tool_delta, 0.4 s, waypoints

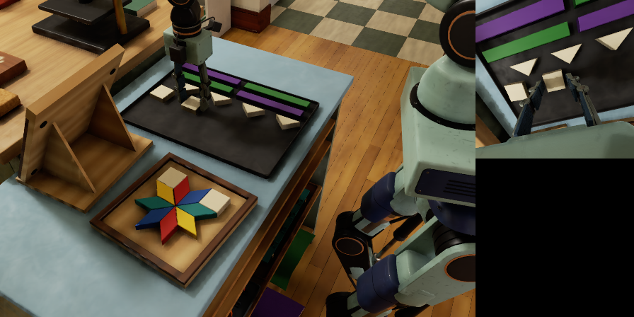R -112 652 890, 0 100 1, 86 0 -52, 55. Base. Camera 689, 0 70 72, 100 0 0

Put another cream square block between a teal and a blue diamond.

R500501499501500500485 B500500500
